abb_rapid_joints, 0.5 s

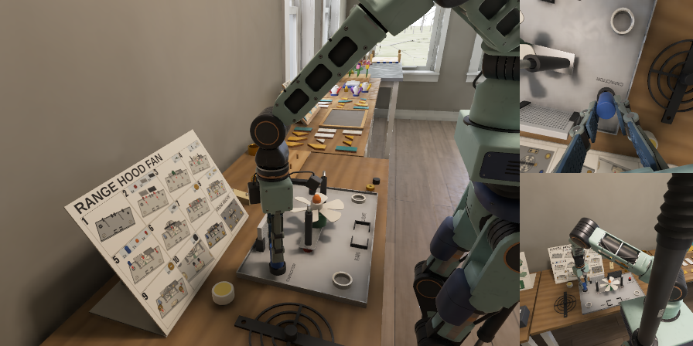R joints -59 60 -33 90 43 43 -23, 469 319 72, 0 0 -100, -49 87 0, 28. Torso joints 443. Base. Camera 269 857 535, 35 -83 -44, -93 -37 -5
MoveAbsJ [-58.5,60.3,-32.6,90.1,43.1,43.0,-22.9], vmax, fine, tool0;
g_MoveTo 28.1;
Set_torso [442.7];
Set_base [0.0,0.0,0.0];

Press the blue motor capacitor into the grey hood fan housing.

MoveAbsJ [-58.1,61.4,-31.8,89.8,43.5,42.0,-23.2], vmax, fine, tool0;
g_MoveTo 18.4;
Set_base [0.1,0.0,0.0];
